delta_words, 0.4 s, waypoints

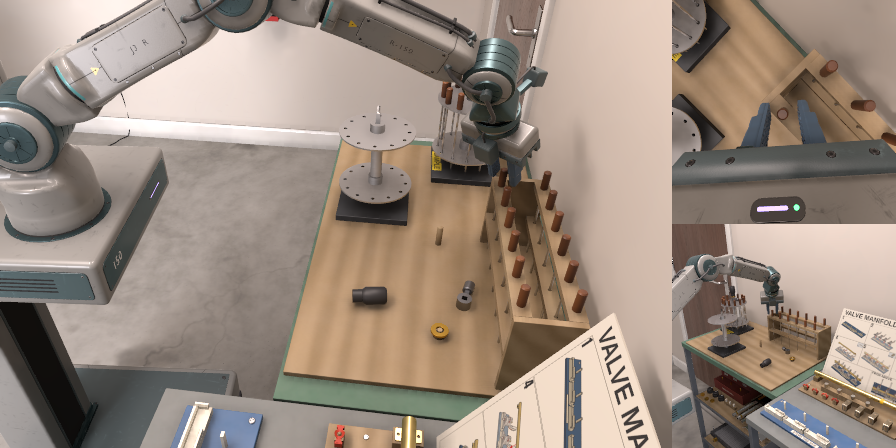R 280 512 796, 31 91 29, 67 0 -74, 30. Camera 691, 0 61 79, 100 0 0

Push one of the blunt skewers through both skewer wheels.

R left 1 up 1 away 1 tipaway 0 close 30
